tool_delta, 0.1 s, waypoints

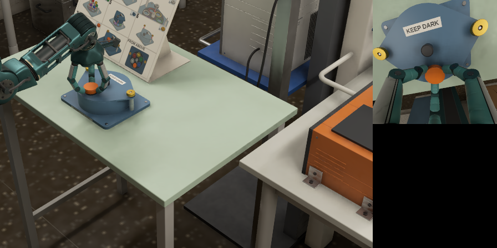R -264 1019 1491, 1 100 1, 3 1 -100, 36, tips 0 -26 152, 22 13 151, -23 14 151. Base. Camera 1979, 1 61 79, 100 -1 0

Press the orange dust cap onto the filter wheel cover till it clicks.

R498500502499499500486t500516493i481489491m520487490 B500500500
